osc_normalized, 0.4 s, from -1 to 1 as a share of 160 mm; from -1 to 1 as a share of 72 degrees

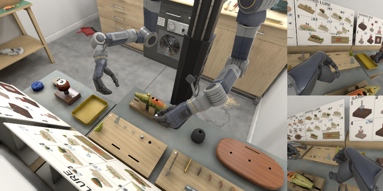R 481 -180 986, 0 75 -67, 100 0 0, 38, tips 15 20 124, 21 73 125, 4 73 125, -13 74 121, -28 76 110. L 496 68 978, 0 -74 -67, -100 0 0, 1, tips 15 -35 125, 17 -57 126, 6 -44 66, -10 -41 59, -22 -40 53. Base. Camera 878 237 1569, -56 -35 -75, -55 84 2

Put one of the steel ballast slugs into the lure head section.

[0.000, -0.005, -0.001, 0.000, 0.000, 0.000, 0.20, 0.000, 0.000, 0.000, 0.000, 0.000, 0.000, 0.000, 0.000, 0.000, 0.000, 0.000, 0.000, 0.000, 0.000, 0.000, -0.413, -0.096, 0.118, 0.000, 0.000, 0.000, 1.00, 0.000, 0.000, 0.000, 0.000, 0.000, 0.000, 0.000, 0.000, 0.000, 0.000, 0.000, 0.000, 0.000, 0.000, 0.000, 0.000, 0.000, 0.000]
